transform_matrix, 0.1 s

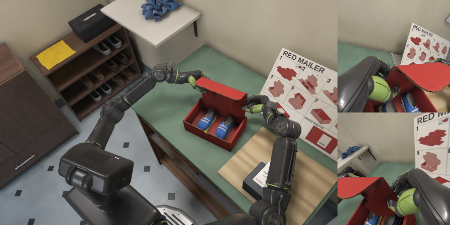R 637 -99 161, -18 87 -46, 98 19 -1, 15, tips 14 34 123, 21 64 125, 3 64 124, -12 64 121, -27 65 110. L 623 76 159, -8 -88 -47, -100 7 2, 10, tips 15 -36 123, 21 -61 125, 4 -60 124, -13 -60 121, -27 -60 109. Base. Camera 38 -400 1025, 36 49 -79, 65 -74 -17
right matrix: -0.078 0.981 -0.177 0.637 0.458 0.193 0.868 -0.099 0.886 -0.013 -0.464 0.161; gripper: 0.015; thumb: 0.014 0.034 0.123; index: 0.021 0.064 0.125; middle: 0.003 0.064 0.124; ring: -0.012 0.064 0.121; little: -0.027 0.065 0.110
left matrix: -0.014 -0.997 -0.077 0.623 -0.472 0.075 -0.879 0.076 0.882 0.024 -0.471 0.159; gripper: 0.010; thumb: 0.015 -0.036 0.123; index: 0.021 -0.061 0.125; middle: 0.004 -0.060 0.124; ring: -0.013 -0.060 0.121; little: -0.027 -0.060 0.109
base: 0.000 0.000 0.000

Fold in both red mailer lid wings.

right matrix: -0.105 0.972 -0.211 0.637 0.455 0.236 0.859 -0.104 0.884 -0.006 -0.467 0.161; gripper: 0.032; thumb: 0.015 0.023 0.124; index: 0.021 0.072 0.125; middle: 0.004 0.070 0.125; ring: -0.012 0.070 0.122; little: -0.027 0.072 0.110
left matrix: -0.040 -0.993 -0.108 0.621 -0.474 0.114 -0.873 0.081 0.880 0.016 -0.475 0.159; gripper: 0.022; thumb: 0.015 -0.027 0.123; index: 0.020 -0.069 0.125; middle: 0.004 -0.069 0.125; ring: -0.013 -0.069 0.121; little: -0.028 -0.070 0.109
